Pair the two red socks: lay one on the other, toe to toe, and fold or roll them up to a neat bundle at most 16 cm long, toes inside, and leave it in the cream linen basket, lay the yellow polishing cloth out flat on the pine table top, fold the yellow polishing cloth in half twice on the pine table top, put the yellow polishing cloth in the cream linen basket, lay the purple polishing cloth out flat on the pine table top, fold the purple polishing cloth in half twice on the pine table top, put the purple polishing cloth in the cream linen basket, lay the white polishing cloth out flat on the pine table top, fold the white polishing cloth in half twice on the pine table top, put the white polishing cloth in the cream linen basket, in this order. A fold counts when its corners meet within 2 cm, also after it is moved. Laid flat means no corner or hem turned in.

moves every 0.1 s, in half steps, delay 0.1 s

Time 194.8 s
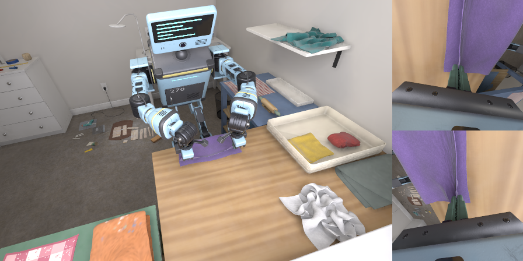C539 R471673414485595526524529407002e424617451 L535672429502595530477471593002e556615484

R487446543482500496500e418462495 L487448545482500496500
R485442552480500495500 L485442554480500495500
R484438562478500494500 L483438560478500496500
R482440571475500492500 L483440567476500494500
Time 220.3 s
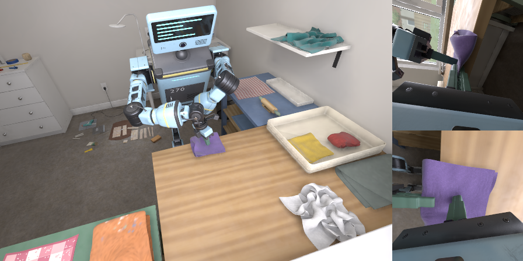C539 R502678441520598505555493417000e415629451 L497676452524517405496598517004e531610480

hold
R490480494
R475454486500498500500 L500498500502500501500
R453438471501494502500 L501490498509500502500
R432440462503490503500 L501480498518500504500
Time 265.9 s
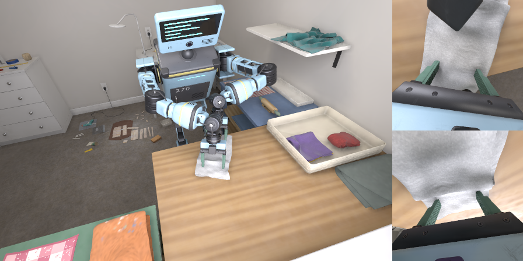C539 R506678400495594466599500485084e442615454 L513677445495594466401500514083e584611495

R534504489500462500500 L470504496500462500500
R532504489500464500500 L470504498500462500500
R527504491502470499500 L477504498500468500500
R521500494500476500500 L481500499502476499500
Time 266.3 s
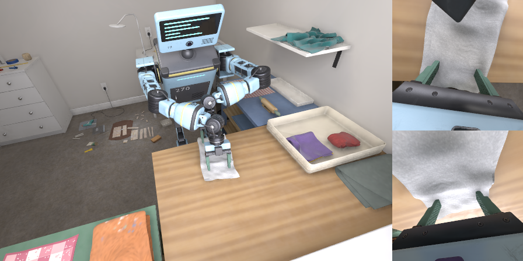C539 R513678397504594466599500513084e445616455 L506677444504594466401499487083e575612489

R512476497 L489478499501488498500e479482491
R501452502501498498495 L498454499499498498495e498466501
R484448510502514493500 L507450504496512493500
R470466520505528488495 L513466509494524487490
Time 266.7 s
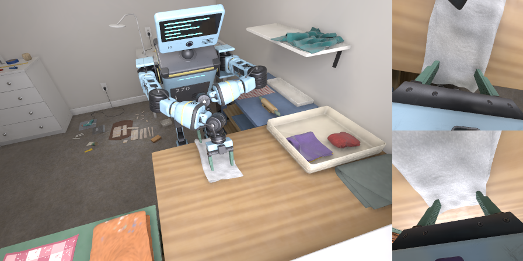C539 R515673397508594467597500523079e445614455 L504673444508594467403500477083e571609488

R463480524505534486500 L512480507494530485500
R461488525507534486495 L512488507494532485485
R463490524507534486500e447482489 L513490509494532485500
R463490523507534486495e448486491 L515490508496532485486
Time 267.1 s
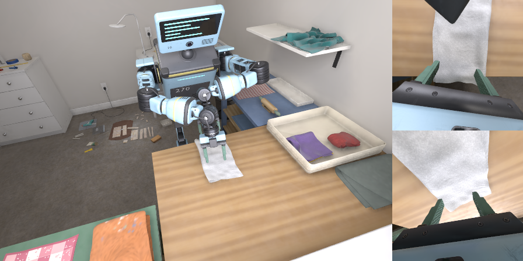C539 R508668402510594468599490500069e433610452 L506667446510591460401510497078e573604489

R463490524507534486500e448490493 L513492509496530485500
R463494524507534488495 L513492509494530485495
R465490524507534488500 L512490507494532485500
R465490524507534486495 L513492509494532485495
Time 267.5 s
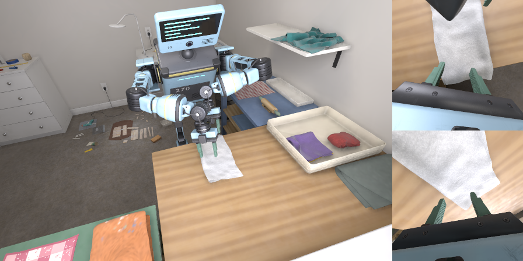C539 R500666407512594469595480475059e422607450 L509665448510588454404521520059e577601492

R463490524505534486500 L513492509494530485500
R464492526505534486497 L513492509494530485497e512478513
R469494531504532482500 L510494508493530483500e511478511
R474496536499528482500 L508496508493532481500
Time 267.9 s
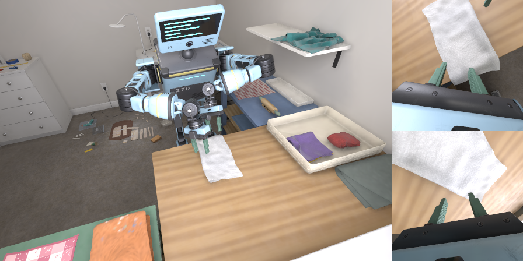C539 R493664413514594469582472451051e411607450 L512663450508585448414533540051e580597494

R484500540494526479500 L506498509490530480500
R492506546492524477500 L506502509488528480500
R497506549487522476500 L506504507488528478500
R500506552485520475500 L504506507488528478500
